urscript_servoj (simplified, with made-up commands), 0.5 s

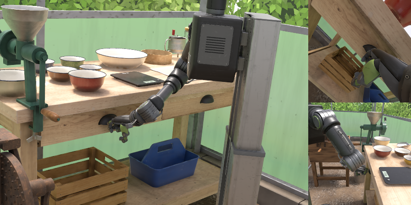R joints 9 49 113 108 -23 85 -66, 373 -183 717, 19 -19 -96, 75 -61 27, 28, tips 18 20 98, 19 80 97, 7 50 70, -12 46 64, -26 44 58. Torso joints 816. Camera 186 1542 1379, 2 -96 -28, -100 -5 8
servoj([0.1564, 0.8466, 1.9721, 1.8787, -0.4036, 1.4862, -1.1556])
rq_move(168)
set_thumb([0.018, 0.020, 0.098])
set_index([0.019, 0.080, 0.097])
set_middle([0.007, 0.050, 0.070])
set_ring([-0.012, 0.046, 0.064])
set_little([-0.026, 0.044, 0.058])
set_torso([0.816])

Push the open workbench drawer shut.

servoj([0.2100, 0.8852, 2.0088, 1.8268, -0.3203, 1.3913, -1.1902])
rq_move(161)
set_index([0.019, 0.085, 0.097])
set_ring([-0.012, 0.047, 0.064])
